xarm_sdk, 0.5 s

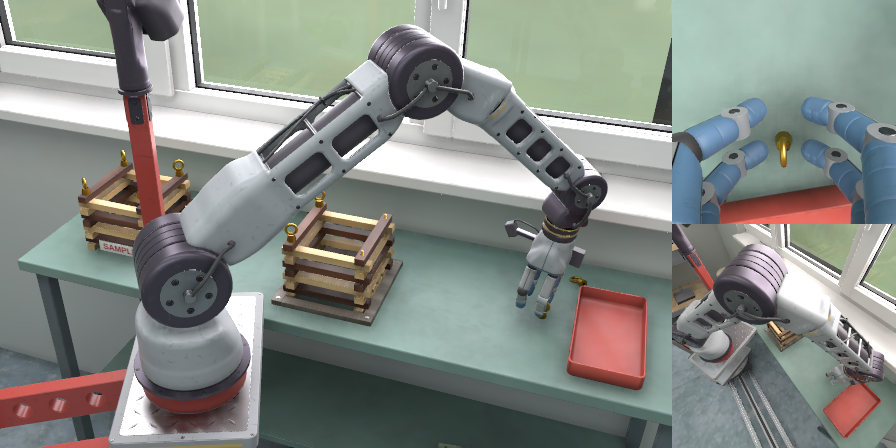R 906 198 752, -12 8 -99, 55 84 0, 25, tips 19 -20 147, 18 21 146, -18 21 147, -18 -21 147. Base. Camera 484 -894 1584, 5 86 -52, 100 -5 0
arm.set_servo_cartesian([906.1, 198.4, 752.0, 179.9, -8.2, 146.7])
arm.set_gripper_position(165)
arm.move_thumb(18.5, -19.9, 146.8)
arm.move_index(18.4, 20.7, 146.4)
arm.move_middle(-18.4, 21.1, 146.5)
arm.move_ring(-18.4, -20.9, 146.7)
base.move(0.0, 0.0, 0.0)

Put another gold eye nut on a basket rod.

arm.set_servo_cartesian([906.7, 197.0, 750.1, 179.9, -8.2, 146.7])
arm.set_gripper_position(47)
arm.move_thumb(18.5, -15.2, 146.7)
arm.move_index(18.4, 15.6, 146.3)
arm.move_middle(-18.4, 15.1, 146.4)
arm.move_ring(-18.4, -15.8, 146.6)
base.move(0.1, 0.0, 0.0)
